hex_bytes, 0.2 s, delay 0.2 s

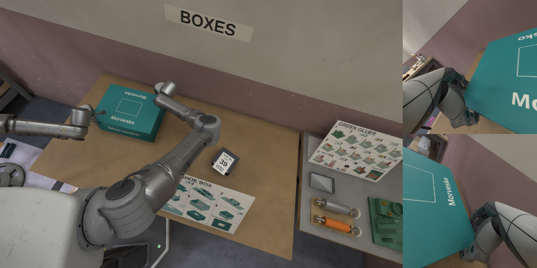R -166 929 706, 0 100 6, -55 -5 83, 49, tips 12 12 134, 24 87 135, 6 67 136, -11 73 131. L -518 938 548, -1 100 6, 56 5 -83, 48, tips 13 -18 134, 23 -90 135, 6 -73 135, -11 -76 132. Base. Camera 1062, 8 89 45, 100 -9 0

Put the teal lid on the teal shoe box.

80080080080080080036E7EE7867FF8028418018018B47FD80087580180080080080080080031A7F18428008177797F47FF7487FE80078B801800800800
